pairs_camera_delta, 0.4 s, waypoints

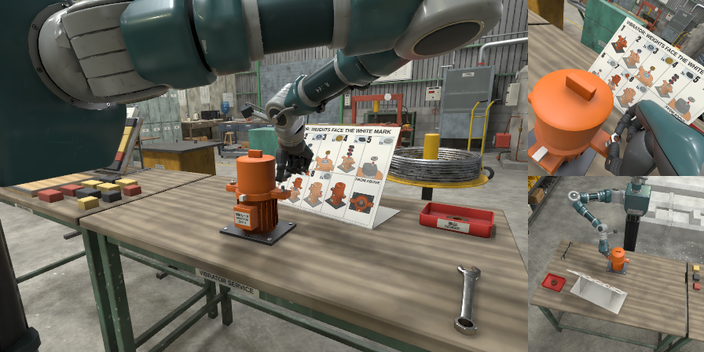R 51 16 753, -15 94 31, 43 -22 88, 5, tips 18 32 106, 18 60 109, 7 45 63, -10 42 56, -22 42 51. Base. Camera 1190, -4 -97 -23

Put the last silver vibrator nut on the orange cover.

position x=-1 y=+9 z=+3 rotation rx=+0.3 ry=-0.7 rz=+0.1 grip=-5 thumb thumb_x=+0 thumb_y=+3 thumb_z=-1 index index_x=+1 index_y=-6 index_z=-3 middle middle_x=+0 middle_y=+0 middle_z=+0 ring ring_x=+0 ring_y=+0 ring_z=+0 little little_x=+0 little_y=+0 little_z=+0 | base forward=+0 left=+0 turn_left=+0.0
